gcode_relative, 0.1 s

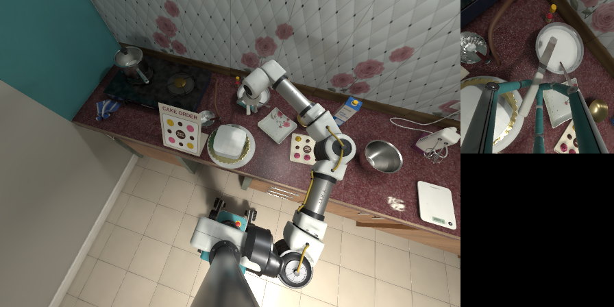R 684 98 204, 35 8 -93, 28 -96 2, 11, tips 0 -20 199, 4 7 199, -2 7 198. Base. Camera 117 15 958, 34 12 -93, 32 -95 0

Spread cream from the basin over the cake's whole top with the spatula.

G91 G1 X0.0 Y0.0 Z0.0 A0.0 B0.0 C0.0 S73.6
